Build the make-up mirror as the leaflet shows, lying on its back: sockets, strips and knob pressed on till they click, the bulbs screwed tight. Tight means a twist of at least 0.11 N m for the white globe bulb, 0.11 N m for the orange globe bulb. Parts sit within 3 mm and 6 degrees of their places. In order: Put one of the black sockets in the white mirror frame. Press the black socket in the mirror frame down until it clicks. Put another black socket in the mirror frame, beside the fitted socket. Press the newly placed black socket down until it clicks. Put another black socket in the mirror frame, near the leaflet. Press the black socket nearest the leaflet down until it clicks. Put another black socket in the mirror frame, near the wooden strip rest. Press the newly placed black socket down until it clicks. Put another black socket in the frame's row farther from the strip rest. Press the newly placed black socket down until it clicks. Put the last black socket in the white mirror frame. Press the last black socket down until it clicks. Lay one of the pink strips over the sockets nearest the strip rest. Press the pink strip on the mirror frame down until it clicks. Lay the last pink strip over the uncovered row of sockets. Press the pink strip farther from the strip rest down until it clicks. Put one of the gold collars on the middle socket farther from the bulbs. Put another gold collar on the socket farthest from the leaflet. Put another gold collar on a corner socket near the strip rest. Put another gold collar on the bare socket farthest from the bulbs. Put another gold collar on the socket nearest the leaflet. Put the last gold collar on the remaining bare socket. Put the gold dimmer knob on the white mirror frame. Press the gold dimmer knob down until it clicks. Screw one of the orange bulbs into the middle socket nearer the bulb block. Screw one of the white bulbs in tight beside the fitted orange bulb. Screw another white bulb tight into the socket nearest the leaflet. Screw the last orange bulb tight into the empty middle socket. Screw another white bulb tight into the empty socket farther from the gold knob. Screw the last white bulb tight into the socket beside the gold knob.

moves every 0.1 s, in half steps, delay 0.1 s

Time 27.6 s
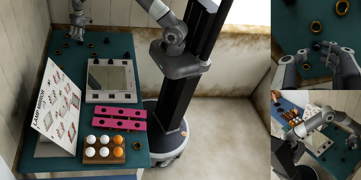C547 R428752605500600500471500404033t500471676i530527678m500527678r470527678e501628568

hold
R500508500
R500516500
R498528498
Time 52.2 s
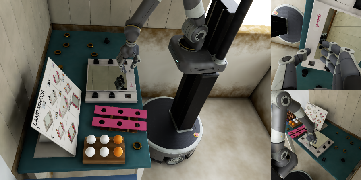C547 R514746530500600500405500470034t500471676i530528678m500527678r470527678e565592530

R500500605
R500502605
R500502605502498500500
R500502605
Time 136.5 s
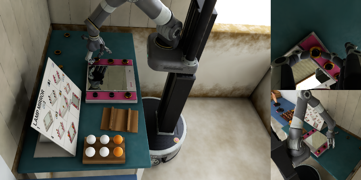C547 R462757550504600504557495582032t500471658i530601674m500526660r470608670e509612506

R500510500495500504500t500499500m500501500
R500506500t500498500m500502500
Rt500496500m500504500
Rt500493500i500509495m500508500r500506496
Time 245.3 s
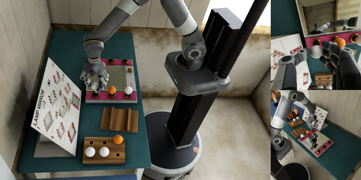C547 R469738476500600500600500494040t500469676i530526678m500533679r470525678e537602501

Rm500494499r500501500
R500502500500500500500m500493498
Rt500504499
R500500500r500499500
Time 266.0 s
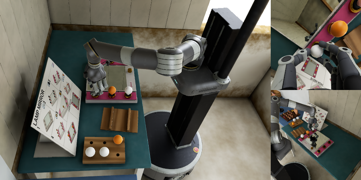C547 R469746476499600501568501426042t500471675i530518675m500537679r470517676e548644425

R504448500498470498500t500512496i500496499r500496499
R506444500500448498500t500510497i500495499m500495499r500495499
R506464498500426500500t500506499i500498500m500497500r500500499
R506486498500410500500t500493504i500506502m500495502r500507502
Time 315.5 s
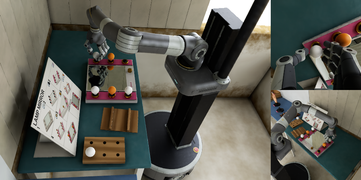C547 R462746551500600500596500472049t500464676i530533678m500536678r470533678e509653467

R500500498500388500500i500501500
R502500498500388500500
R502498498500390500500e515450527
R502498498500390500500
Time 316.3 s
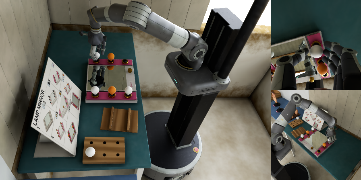C547 R463746550500600500512500599048t500463676i530534678m500535678r470534678e515629481

R502498500500390500500
R502500502500390500500
R502500502500390500500
R502498502500390500500
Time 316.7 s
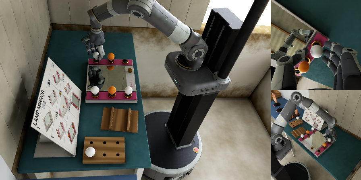C547 R463746550500600500433500574049t500463676i530534678m500535678r470534678e519620490

R500498502500390500500e516478543
R500500502500390500500
R500500502500390498500
R500498504500390500500
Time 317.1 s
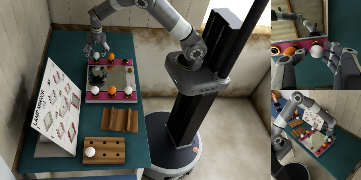C547 R463746550499600500400499497049t500463676i530534678m500535678r470534678e523615501

R500500504500390500500
R500500502500390500500e511492538
R498500500500390500500
R498500502500390500500
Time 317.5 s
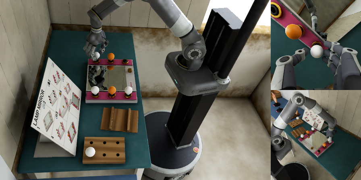C547 R463745551500600500437500422049t500463676i530534678m500535678r470534678e527612511

R498500502500390500500
R498500500500390500500t500505499i500496500m500496500r500496500
R498500498500390500500t500506499i500495500m500500501r500495500
R498500500500396500500t500505500m500501500r500495500e509500530
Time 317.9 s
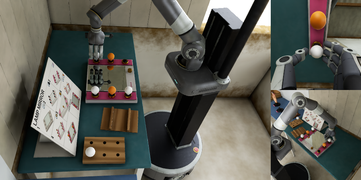C547 R463745551500600500518500402048t500464676i530534678m500535678r470534678e530611520

R500500500500434500500t500503500i500499500m500498500r500499500
R500500498500480500500t500509498i500496499m500493499r500496499e505500516
R500500500500530500500t500518494i500491498m500487498r500491498
R502500500500568500500t500519493i500490497m500488497r500490497
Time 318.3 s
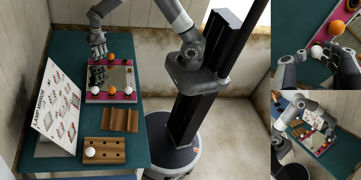C547 R462745551500600500563500423041t500469676i530530678m500534678r470529678e531610525

R502500498500586500500t500515495i500493498m500487497r500493498
R504500498500600500500t500509498i500499500m500488498r500498500
R504500498500610500500t500505499i500503501m500490498r500502501
R502502498500612500500t500502500i500504502m500491499r500504502
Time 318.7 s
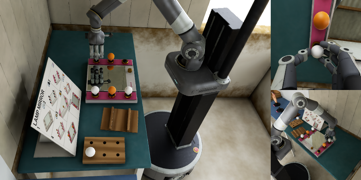C547 R463745551500600500505500400038t500473674i530521675m500535679r470520676e530611520

R502502498500610500500t500501500i500504501m500492498r500504501
R502502498500610500500t500500501i500503501m500493499r500504501
R500502498500612500500i500503501
R500502500500612500500t500501500m500494499r500502501
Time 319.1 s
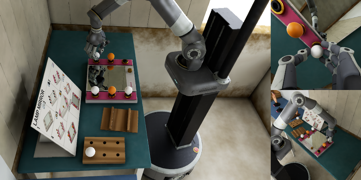C547 R463745551500600500428500431040t500472675i530525677m500534679r470524677e527611512

R502502500500612500500t500501500e482516455
R502502500500612500500t500501500i500501500m500495499r500501500
R500502500500612500500r500501500
R500502500500612500500i500501500
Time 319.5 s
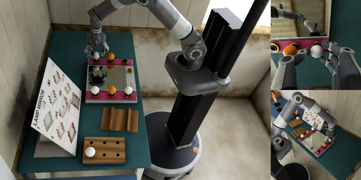C547 R463745550500600500401500511040t500471676i530527678m500534679r470526678e523615502

R500502500500612500500t500500499
R500504500500612500500e480530449
R500504500502612500500t500501500m500496499
R498502500502612500500t500502500m500496499
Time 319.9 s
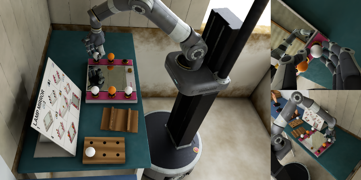C547 R463746550500600500445500583041t500470676i530528678m500533679r470527678e519620492

R498502500500612500500t500505499i500499500m500494499r500499500
R498502500500610500500t500506499i500498500r500498500
R498502500500612500500t500505499r500499500
R498502500500612500500t500504499i500499500m500495499e480554455
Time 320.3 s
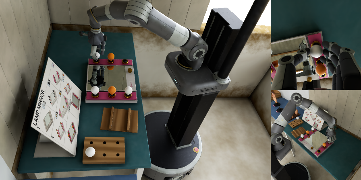C547 R463746550500600500528500596040t500470676i530527678m500533678r470526678e515628482

R500502502500612500500t500502500i500501500r500501500
R500502502500612500500m500495499
R500504502500612500500
R500504502500612498500t500502499i500501500m500496499r500501500
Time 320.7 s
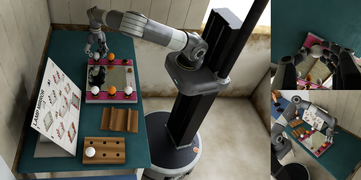C547 R462746550500600500591500541040t500470676i530527678m500533679r470526678e512640473

R500502502500610498500
R502504504500610500500e487564476
R502504504500612500500t500501500
R502502502500612498500t500502500
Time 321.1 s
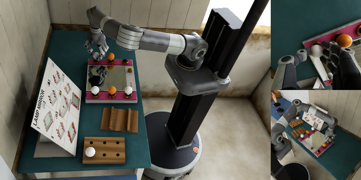C547 R462746551500600500590500457040t500470676i530527678m500533679r470527678e509653467

R502502502500612498500t500502500m500497500
R504502504500608500500t500501500m500499500
R504502502500594500500t500499500i500501500m500501500r500501500
R502502502500552500500t500497500i500503500m500503500r500503500
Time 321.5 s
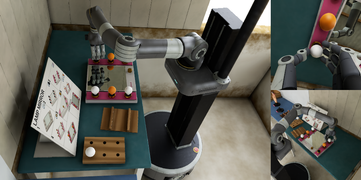C547 R462746551500600500526500403041t500469676i530528678m500534679r470527678e507665464

Rt500496500i500504500m500504500r500505500
R502502500t500496500i500505500m500504500
Rt500496500i500504500m500502500r500505500
R500500500i500503500m500498500
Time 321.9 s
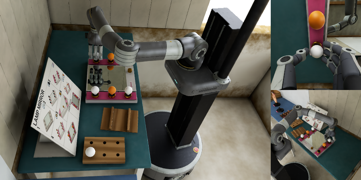C547 R463746551500600500503500400048t500466676i530531678m500537679r470531678e507669463

R500500500500486500500e500500500
R498500500500446500500m500497499
R498500498500408500500
R498498498500394500500
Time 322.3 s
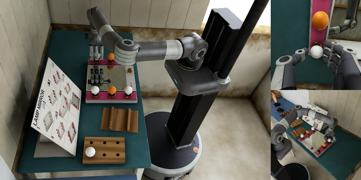C547 R463746551500600500522500402049t500463676i530534678m500536679r470534678e507667463

R500498498500392500500
R498498498500390500500
R500500500500388500500e509448518
R500500498500388500500
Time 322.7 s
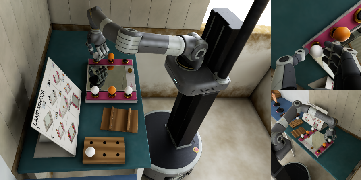C547 R462746551500600500587500451048t500463676i530534678m500535678r470534678e509653467

R500500496500388500500
R500498498500388500500
R502498500502388500500
R502498498500388500500
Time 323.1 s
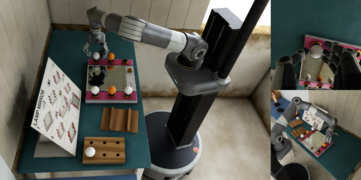C547 R462746550500600500593500536048t500463676i530534678m500535678r470534678e511641473

R502500498500390500500
R502500500500388500500e515458535
R502500498500388500500
R502498498500388500500
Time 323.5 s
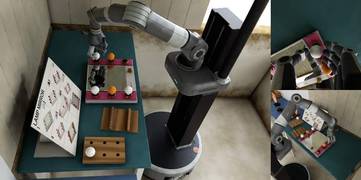C547 R463746550500600500532500595048t500463676i530534678m500535678r470534678e515630481

R504498500500388500500
R504500502500388500500
R502500502500388500500
R500498502500388500500e516476543
